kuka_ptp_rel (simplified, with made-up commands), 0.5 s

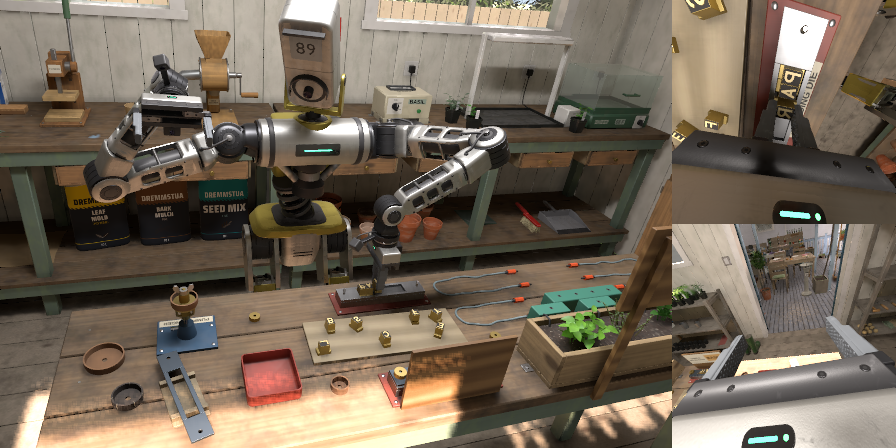R joints 34 71 32 139 -108 90 32, 367 -346 1296, 98 2 -21, 4 -100 8, 110. L joints 108 34 -127 128 -94 61 0, 316 127 880, 0 0 -100, -100 1 0, 21. Torso joints 412. Base. Camera 1263 -335 1616, -83 29 -48, 28 96 9

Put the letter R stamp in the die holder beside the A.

L: PTP_REL {A1 -1.48, A2 -0.88, A3 -0.47, A4 -0.70, A5 -1.61, A6 -0.67, A7 0.93}
L: GRIP(12.1)
